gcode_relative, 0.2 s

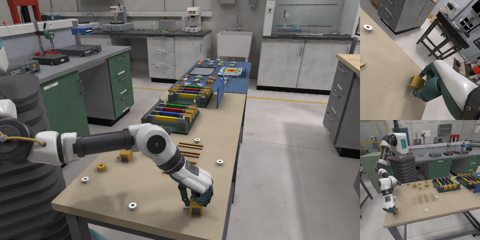R 467 -558 888, 0 0 -100, 85 -53 0, 17, tips 15 24 124, 15 69 125, 7 43 66, -10 40 58, -21 40 53. Base. Camera 191 -1001 1381, 42 80 -43, 88 -47 -1

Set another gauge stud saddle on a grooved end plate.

G91 G1 X-0.4 Y0.0 Z21.1 A0.0 B0.0 C0.0 S2.7
M100 (middle) 0.0 0.5 -1.4
M100 (little) -0.2 0.6 -1.2
